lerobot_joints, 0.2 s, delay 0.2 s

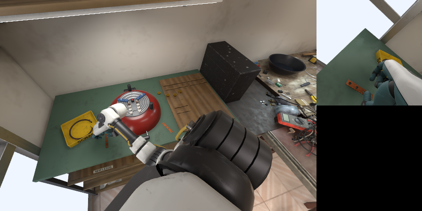R joints 14 -1 91 31 -79 -53, 483 -126 36, 4 5 -100, 58 81 6, 14, tips 17 26 107, 17 67 108, 6 44 74, -10 40 66, -22 39 59. Torso joints 455. Base. Head -51 51. Camera 39 -62 732, 40 -49 -78, -78 -63 0
{"j1.pos": 13.5, "j2.pos": -1.1, "j3.pos": 90.6, "j4.pos": 31.3, "j5.pos": -79.3, "j6.pos": -53.4, "grip.pos": 15, "thumb_x.pos": 17.0, "thumb_y.pos": 26.4, "thumb_z.pos": 106.6, "index_x.pos": 17.3, "index_y.pos": 67.5, "index_z.pos": 107.7, "middle_x.pos": 6.3, "middle_y.pos": 43.6, "middle_z.pos": 73.7, "ring_x.pos": -10.0, "ring_y.pos": 40.0, "ring_z.pos": 65.8, "little_x.pos": -21.7, "little_y.pos": 39.2, "little_z.pos": 59.3, "t1.pos": 455.0, "forward.pos": 0.0, "left.pos": 0.0, "turn_left.pos": 0.0, "pan.pos": -51.0, "tilt.pos": 50.9}

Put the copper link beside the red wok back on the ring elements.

{"j1.pos": 13.5, "j2.pos": -1.3, "j3.pos": 88.1, "j4.pos": 31.5, "j5.pos": -77.7, "j6.pos": -55.3, "grip.pos": 15, "thumb_x.pos": 16.9, "thumb_y.pos": 26.3, "thumb_z.pos": 106.6, "index_x.pos": 17.1, "index_y.pos": 67.6, "index_z.pos": 107.7, "middle_x.pos": 6.3, "middle_y.pos": 43.6, "middle_z.pos": 73.9, "ring_x.pos": -10.0, "ring_y.pos": 39.9, "ring_z.pos": 65.8, "little_x.pos": -21.3, "little_y.pos": 38.8, "little_z.pos": 59.1, "t1.pos": 455.0, "forward.pos": 0.1, "left.pos": -0.2, "turn_left.pos": 0.0, "pan.pos": -51.0, "tilt.pos": 50.9}
